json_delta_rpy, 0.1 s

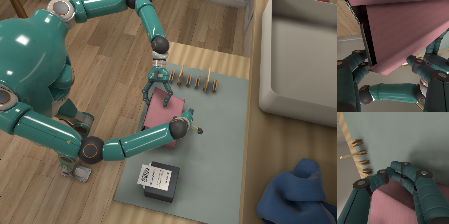R 689 34 860, 17 69 -71, -17 -69 -71, 0, tips 0 -4 145, 12 4 146, -12 4 146. L 540 34 923, 13 -72 -68, 98 0 19, 55, tips 0 35 145, 12 -40 146, -12 -34 146. Base. Camera 658 -561 1828, -6 53 -85, 97 22 7

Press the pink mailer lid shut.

{"left": {"position": {"x": -2.7, "y": -0.2, "z": -1.2}, "rotation": {"roll": 0.1, "pitch": -1.7, "yaw": 0.0}, "grip": 0.41, "index": {"index_x": 0.0, "index_y": -1.5, "index_z": -0.1}}}
